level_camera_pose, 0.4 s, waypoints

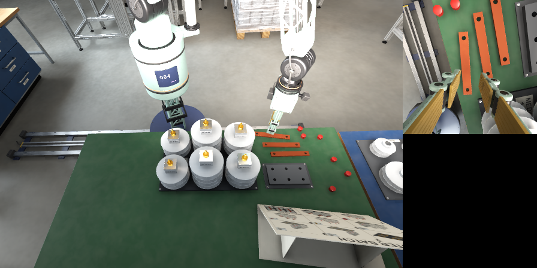R 288 763 568, -1 100 0, -37 0 -93, 42. Base. Camera 852, -5 82 57, 100 6 0
R572691392499600500463500407042 B500500500

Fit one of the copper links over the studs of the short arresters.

R576701394500600500483500402042
